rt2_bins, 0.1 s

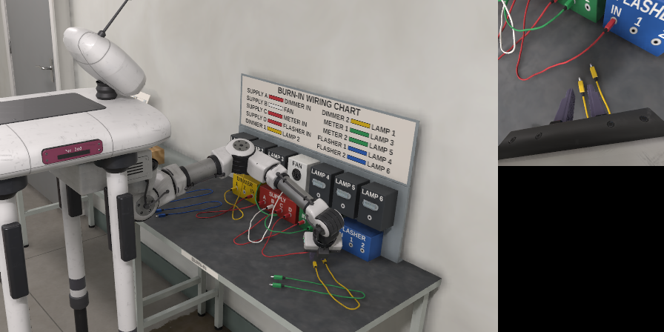R 722 -271 51, 37 46 -81, 78 -63 0, 25. Camera -460 -1277 922, 62 70 -35, 76 -65 4

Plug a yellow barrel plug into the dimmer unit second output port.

0 128 129 123 128 128 128 198
